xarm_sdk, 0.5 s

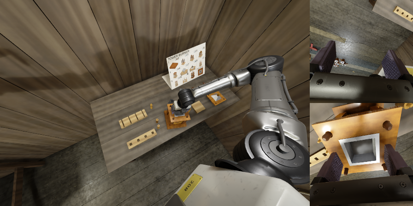R 314 -347 996, 1 0 -100, -52 -85 0, 85. L 352 380 1467, 0 0 -100, 0 -100 0, 94. Base. Head -40 63. Camera 208 -41 1646, 35 -29 -89, -65 -76 0
right.set_servo_cartesian([313.7, -347.3, 995.9, -180.0, -0.5, -31.6])
right.set_gripper_position(766)
left.set_servo_cartesian([351.8, 380.4, 1466.5, 180.0, 0.0, 0.0])
left.set_gripper_position(850)
base.move(0.0, 0.0, 0.0)
head.move(-40.2, 62.9)

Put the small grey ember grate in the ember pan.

right.set_servo_cartesian([353.3, -376.7, 1037.0, -179.9, -0.1, -40.0])
right.set_gripper_position(621)
left.set_servo_cartesian([351.8, 380.3, 1466.5, 180.0, 0.0, 0.0])
base.move(0.0, 0.1, 0.0)
head.move(-40.1, 62.9)
